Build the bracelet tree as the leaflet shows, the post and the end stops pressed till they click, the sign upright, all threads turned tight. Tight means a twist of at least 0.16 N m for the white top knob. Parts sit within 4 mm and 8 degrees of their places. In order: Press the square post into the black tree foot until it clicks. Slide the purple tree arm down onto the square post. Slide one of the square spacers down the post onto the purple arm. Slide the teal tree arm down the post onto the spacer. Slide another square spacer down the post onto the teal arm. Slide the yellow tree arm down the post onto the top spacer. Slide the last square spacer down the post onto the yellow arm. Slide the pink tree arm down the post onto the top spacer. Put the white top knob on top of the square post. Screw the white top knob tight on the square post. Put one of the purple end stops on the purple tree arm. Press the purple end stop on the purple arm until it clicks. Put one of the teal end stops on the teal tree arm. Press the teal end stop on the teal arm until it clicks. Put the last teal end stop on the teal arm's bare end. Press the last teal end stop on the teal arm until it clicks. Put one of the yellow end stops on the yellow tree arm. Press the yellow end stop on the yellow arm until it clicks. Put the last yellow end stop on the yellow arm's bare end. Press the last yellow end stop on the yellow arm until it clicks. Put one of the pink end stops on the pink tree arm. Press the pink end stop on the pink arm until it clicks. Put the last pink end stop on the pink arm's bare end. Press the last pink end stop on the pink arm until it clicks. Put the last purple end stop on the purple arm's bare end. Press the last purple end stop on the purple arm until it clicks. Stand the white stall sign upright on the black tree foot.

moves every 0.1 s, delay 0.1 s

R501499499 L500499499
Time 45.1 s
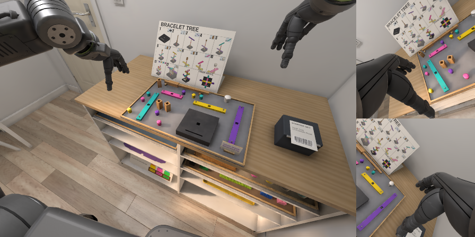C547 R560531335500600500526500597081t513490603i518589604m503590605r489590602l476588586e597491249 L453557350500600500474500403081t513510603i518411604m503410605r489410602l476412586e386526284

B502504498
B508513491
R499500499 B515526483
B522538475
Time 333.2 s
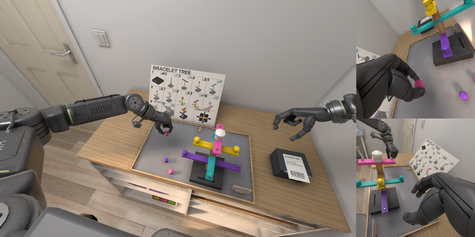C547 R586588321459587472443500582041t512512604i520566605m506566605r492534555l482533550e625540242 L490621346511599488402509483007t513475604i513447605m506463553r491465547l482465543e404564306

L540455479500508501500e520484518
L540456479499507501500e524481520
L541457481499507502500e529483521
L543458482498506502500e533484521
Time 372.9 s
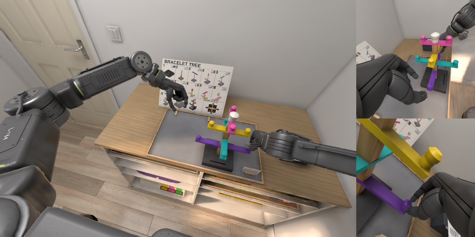C547 R576625330500600505527495596003t513526604i514547605m505537561r492534555l482533550e620553256 L501588350521587455410500457019t513482605i513439605m505463562r492466555l482467550e413558314

Rt500504500i501496500
R500501499t500504500
R500503500t500504500
R500504500t500504500
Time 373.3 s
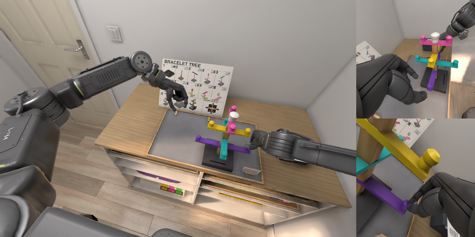C547 R576625330500600505527496596000t513531604i514543606m505537562r492534556l482533550e620552256 L501588350521587455410500457019t513482605i513439605m505463562r492466555l482467550e413558314

R500505499t500505500
R500505499t500502499i500497499
R500507499t501506498i501492497m500500499r500500499l500500499
R500508499t501507497i501490496m500500497r500500497l500500498
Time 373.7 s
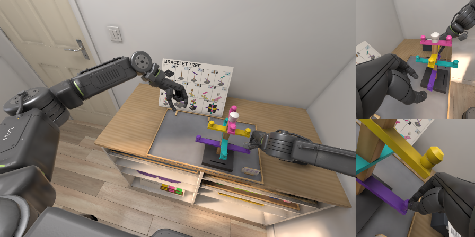C547 R576626330500600505527495596000t513533605i514544606m505537562r492534556l482533550e620553256 L501588350521587455410500457019t513482605i513439605m505463562r492466555l482467550e414558314

R500510499
R500500499500500500500m500500497l500500498
Rm500500497r500500498l500500498
hold
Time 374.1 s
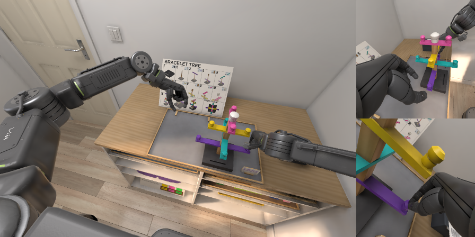C547 R576626331500600505527495596000t512534604i514543605m505537558r492534553l482533548e620554257 L501588351521587455410500457019t513482605i513439605m505463562r492466555l482467550e414558314

Rm500500498r500500498l500501498
Rr500501498
hold
R500500498
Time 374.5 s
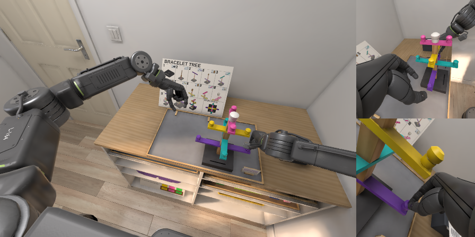C547 R576626331500600505527495596000t512533604i514543605m505537556r492534550l482534546e619554256 L501588350521587455410500457019t513482605i513439605m505463562r492466555l482467550e414558314

R501498498
R501494497
R502490497500501501500
R503486497
R504487497t501508497i502491496m500500499r499501499l500500499
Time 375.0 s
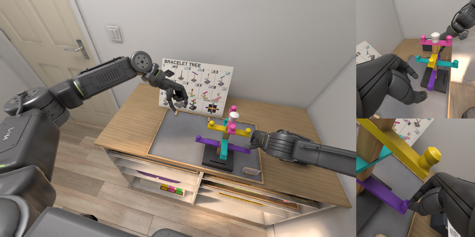C547 R576624330500600505527495596000t512534604i514542605m505537556r492535550l482534545e620553255 L501588350521587455410500457019t513482605i513439605m505463562r492466555l482467550e413558314

R505490497t501509497i502489496l500501498
R504494497500500501500m500500498r500501498
R502497498
Rt501510497m500501498r500501498l500500499
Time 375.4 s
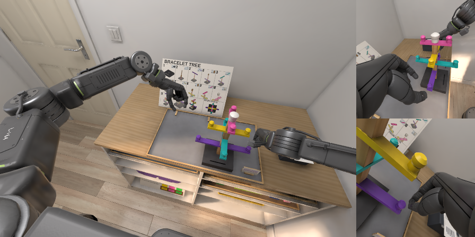C547 R577621329498600505528495596000t512533604i515541605m505537554r492536548l482535544e621551253 L501588350521587455410500457019t513482605i513439605m505463562r492466555l482467550e413558314

Rt501507498i500495498
Rt501504499i500498499m500500501r500500501l501500501
Rt501503499i500499500m500499503r500499503l501499502
Rt501503499i501500500m500499505r500498504l501499504
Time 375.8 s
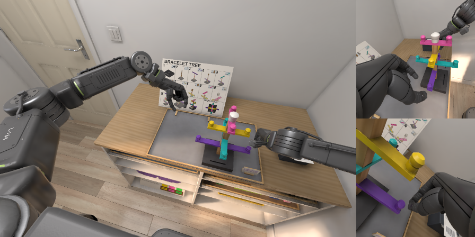C547 R577621329498600505528496596000t512532605i514541605m505537554r492536549l482535544e621551253 L501588350521587455410500457019t513482605i513439605m505463562r492466555l482467550e413558314

Rm500499505r500499504
Rt501505498i501498499m500500503
Ri500498499r500500501
hold
hold
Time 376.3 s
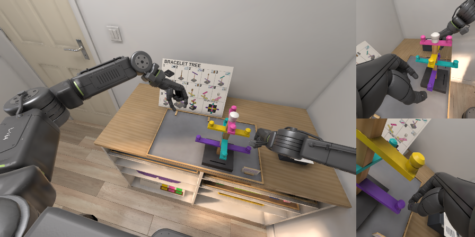C547 R577621329498600505528496596000t512532604i516540605m505537558r492535552l482534547e621551253 L501588350521587455410500457019t513482605i513439605m505463562r492466555l482467550e413558314

hold
hold
Rm500500499
Rr500500499
Rt500505499i501500500
hold
Rt500504499
Rt501503499i500501500
Rm500500501r500500501
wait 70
Rt500503498
hold
Ri500501499
Ri501502500r500500499
Rt500496501i499512503m500499506
Rt499480503i500531504m499505525r500500501
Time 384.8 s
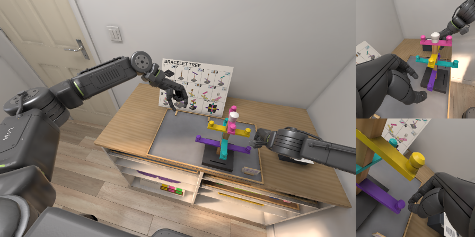C547 R577621329498600505528496596000t512532603i516541605m505537559r492535552l482534547e621551253 L501588350521587455410500457019t513482605i513439605m505463562r492466555l482467550e413558314

Rt500463501i503540501m499526541l500500501
Rt501464498i505534497m501546537l500499502
Rt501477497i503520496m502547520r500500502l500499502
Rt501488497i502513496m500525505
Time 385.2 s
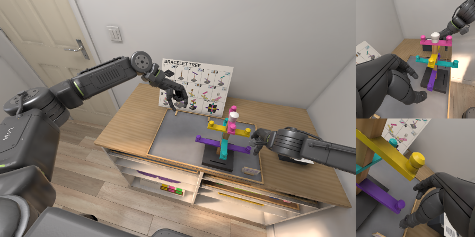C547 R577621329498600505528496596073t512494604i519582607m506576605r492534554l482533549e621551253 L501588350521587455410500457019t513482605i513439605m505463562r492466555l482467550e413558314

Ri501509497m500513499l500500501
Rm499506500r500499501
R501499497501500501500t500508501i500498500m500495500
R504499493502500504500t500515501i500491500m500488500
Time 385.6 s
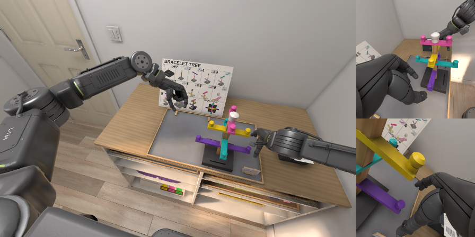C547 R577621329498600505528495596081t513490603i520587605m505587605r492534555l482533550e621551252 L501588350521587455410500457019t513482605i513439605m505463562r492466555l482467550e413558314

R508499485504500509500t500516501i500490500
R515500474506499516500t500513500i500493499m500489500
R520506466507499521500t500513500i500491499m500488500
R521519464508499523500t500513500i500488500m500488500
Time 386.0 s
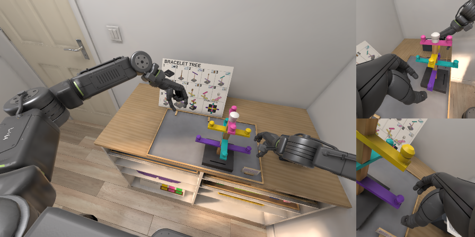C547 R580621324487599510528494596055t513507604i520576605m506573605r492534555l482533550e624552245 L501588350522586455410500457019t513482605i513439605m505463562r492466555l482467550e413558313

R519531467507499521500t500512500i500488500m500488500
R514539476505499516500t500510500i500488500m500488500
R509538485503500511500t500508500i500488500m500495500
R503529493502500506500t500502500i500495500m500494500
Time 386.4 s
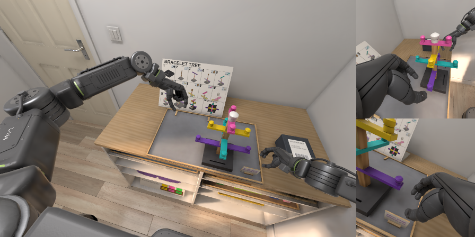C547 R585631315465592517528493596026t513521604i520561605m506558605r492534555l482533550e627556229 L501588351521587455410500457019t513482605i513439605m505463562r492466555l482467550e413558314

R500518498501500503500t500502500i500495500
R498508499t500502499i500499499m500496499
R499503499t500499500i500499500m500499500
Rt500501500i500499500m500499500
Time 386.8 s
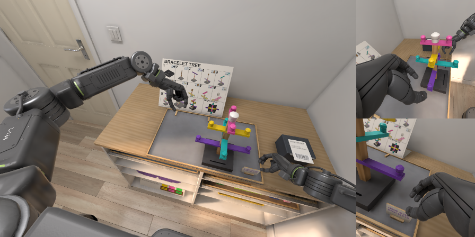C547 R586637314461590518528493596017t513524604i520555605m506554605r492534555l482533550e627560228 L501588351521587455410500457019t513482605i513439605m505463562r492466555l482467550e413558314

Rt500505499i500497500m500497499r500500499l500500499
Rt500499500i500501500m499500500r500501500l500500501
Rt500500501i500501500m500501500
R499502499t500498501i500501501r500500501l500500501
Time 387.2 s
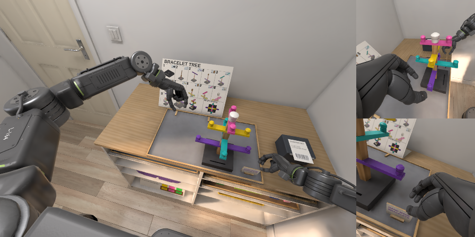C547 R586637314461590518528493596015t513525604i520554605m505553605r492534555l482533550e627560228 L501588351521587455410500457019t513482605i513439605m505463562r492466555l482467550e413558314

R498506499i500499500
R498514499i500499500e498506508
R498522500
R498526500
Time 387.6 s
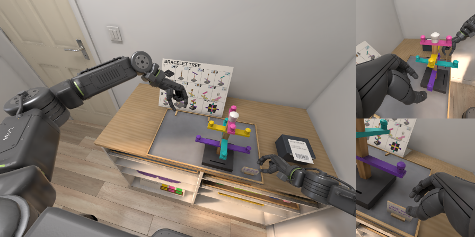C547 R585640314461590518528493596017t513524605i520554605m505554605r492534556l482533551e627561229 L501588351521587455410500457019t513482605i513439605m505463562r492466555l482467550e413558314

R498526499
R499521499
R500514499
hold
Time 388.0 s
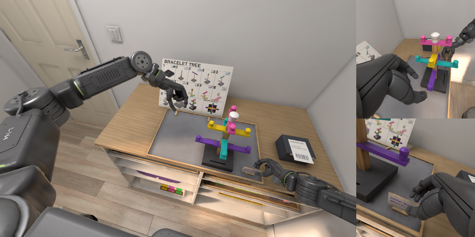C547 R585648314461590518528494596017t513524605i520554605m505554605r492534556l482533551e625566231 L501588350521587455410500457019t513482605i513439605m505463562r492466555l482467550e413558314

hold
hold
R499500499t500502500i500498500m500499500
Rt500505500i500495500m500495500
Rt500505500i500495500
